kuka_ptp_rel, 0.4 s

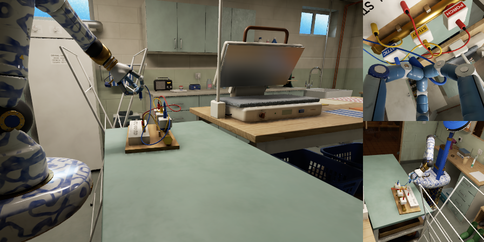R joints -35 9 26 112 -58 51 69, 434 327 219, 71 0 -71, 64 43 64, 1, tips 0 -9 129, 9 2 132, -8 2 133. Torso joints 495. Base. Camera 302 -601 298, 32 92 -23, 94 -33 -1

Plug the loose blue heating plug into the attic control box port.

PTP_REL {A1 -11.19, A2 13.41, A3 -5.64, A4 -6.23, A5 -16.21, A6 -0.31, A7 30.47}
GRIP(0.0)
